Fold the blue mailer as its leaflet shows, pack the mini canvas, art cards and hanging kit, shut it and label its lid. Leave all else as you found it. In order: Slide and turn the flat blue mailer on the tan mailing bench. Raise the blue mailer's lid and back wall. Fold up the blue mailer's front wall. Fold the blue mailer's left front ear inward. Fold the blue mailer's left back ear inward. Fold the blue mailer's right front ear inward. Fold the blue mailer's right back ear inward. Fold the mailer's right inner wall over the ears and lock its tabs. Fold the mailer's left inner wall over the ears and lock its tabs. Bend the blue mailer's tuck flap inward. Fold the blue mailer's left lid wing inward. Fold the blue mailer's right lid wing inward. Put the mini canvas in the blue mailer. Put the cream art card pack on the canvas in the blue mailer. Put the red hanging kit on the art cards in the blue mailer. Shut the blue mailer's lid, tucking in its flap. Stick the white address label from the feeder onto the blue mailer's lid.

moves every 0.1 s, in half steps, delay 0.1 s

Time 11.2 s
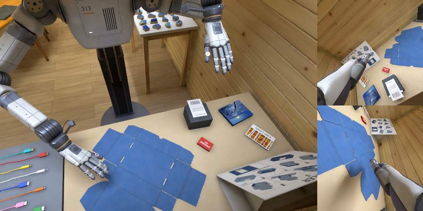C552 R425689309499591459598492480028t555604574i526641600m505653602r482645597l460619590e336625376 L550611396500600500471500596028t555396574i526359601m504346602r482355598l461379587e570608483

R478478528545534507500e499468480
R480476527541530507500e500470482
R483476526535526508500e501472484
R484478523528524509500e500476487
R485480520524520508500e501480488
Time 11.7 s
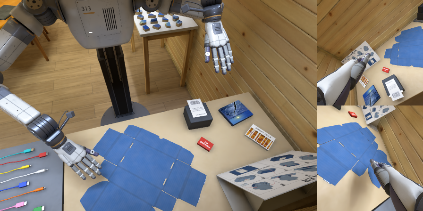C552 R420684318487599496588510454028t555604574i526641600m505653602r482645597l460619590e336617371 L550611396500600500471500596028t555396574i526359601m504346602r482355598l461379587e570608483

R488482517519516507500e500482491
R491486513515512504500
R494490510511508504500
hold
hold
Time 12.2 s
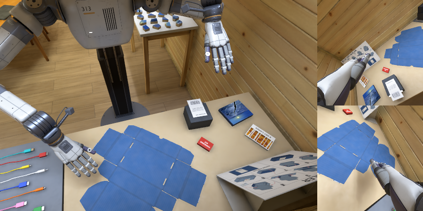C552 R417681322483598511582520446028t555604574i526641600m505653602r482645597l460619590e335613369 L550611396500600500471500596028t555396574i526359601m504346602r482355598l461379587e570608483

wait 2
L499502498
L499506494501504502500
L500510487502506504500e499506489
L499516480503510505500e499510485
L500520473503512507500e499512480
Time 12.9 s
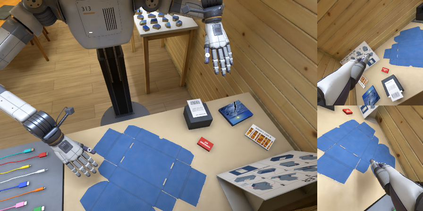C552 R417681322483598511582521446028t555604574i526641600m505653602r482645597l460619590e336613369 L550612394499600501473499596028t555396574i526359601m504346602r482355598l461379587e570608482

L498526468504514509500e500510478
L497530461504516509500e500510473
L495536456504518509500e501512469
L493538452504520509500e501510464
L490542447503522512500e500510462
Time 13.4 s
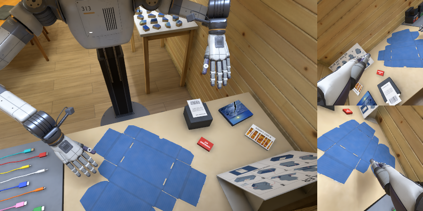C552 R417681322483598511582521447028t555604574i526641600m505653602r482645597l460619590e336613369 L549619386492600505486494599028t555396574i526359601m504346602r482355598l461379587e570611476

L488546443503524510500e500506458
L488550442503524507500e501502455
L488552442504524505500e500500453
L488552442504524503500e499496452
L489554441503524501500e499492452
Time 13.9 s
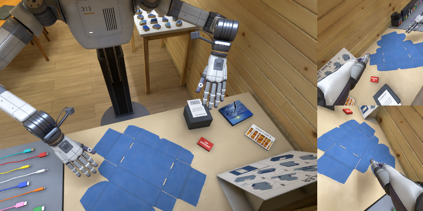C552 R417681322483598511582521447028t555604574i526641600m505653602r482645597l460619590e336613369 L546631373487598512507489599028t555396574i526359601m504346602r482355598l461379587e570612465

L493554444502522499500e500488453
L495552447501522497500e500484453
L500548453502520495500e500482458
L504546458503518492500e500476458
L511542462502516490500e499476461
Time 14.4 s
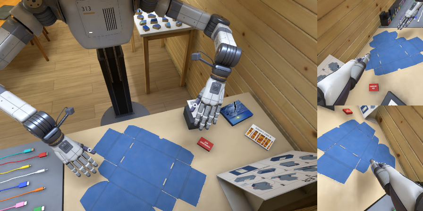C552 R417681322483598511582521447028t555604574i526641600m505653602r482645597l460619590e336613369 L545644359490598517526486596028t555396574i526359601m504346602r482355598l461379587e569609453

L514538464502514490500e498476463
L518532469499512489500e498478468
L521526474499510489500e499478474
L521522479499510489500e498480477
L518516482500508491500e498482481
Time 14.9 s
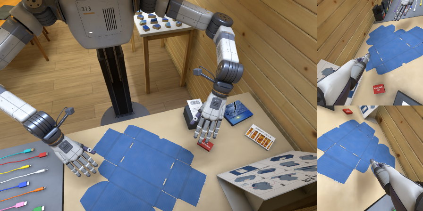C552 R417681322483598511582521447028t555604574i526641600m505653602r482645597l460619590e336613369 L549653351501598519536482592028t555396574i526359601m504346602r482355598l461379587e569604444

L516512488500504491500e498488487
L514508491499502494500e500488491
L508504494500502496500
hold
L500500500
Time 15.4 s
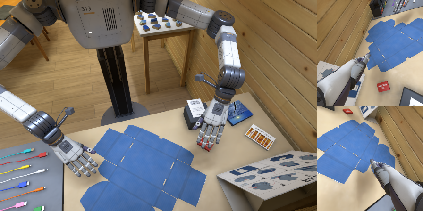C552 R417681322483598511582521447028t555604574i526641600m505653602r482645597l460619590e336613369 L553656348508598519539479590028t555396574i526359601m504346602r482355598l461379587e569600440

hold
hold
hold
R502490499508502512500 L498528496513500496500
R505484496515502522500 L497556493526500490500
R508506494515500522500 L495574489535500485500
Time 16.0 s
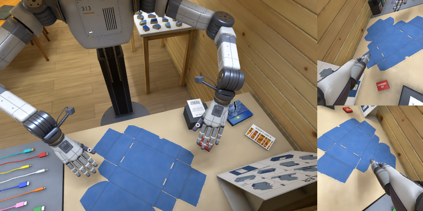C552 R417679322478597514580526447028t555604574i526641600m505653602r482645597l460619590e337613368 L553659348510596524538473589028t555396574i526359601m504346602r482355598l461379587e568601439

R506542495512500516500 L496576487534500484500
R502572499507500510500 L495582489525500488500
R498580501 L495588494516500492500
R499556503 L497596499
R500524500 L500596500e474536479
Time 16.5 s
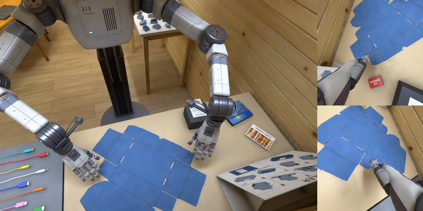C552 R417692322468592522577538449028t555604574i526641600m505653602r482645597l460619590e346617365 L552679346519587545534451580028t555396574i526359601m504346602r482355598l461379587e558607423

L503566501
R500500500
L500502500
hold
L498500501502500499500
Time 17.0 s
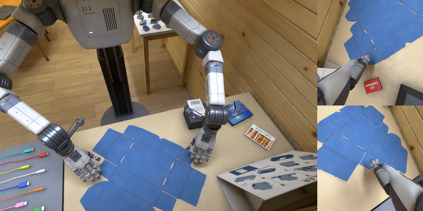C552 R418693321469593521577538449028t555604574i526641600m505653602r482645597l460619590e347618365 L552690346519587545534451580028t555396574i526359601m504346602r482355598l461379587e555612420

hold
hold
R502516499 L502516499
R503530501 L503530501
R503536501 L503536501
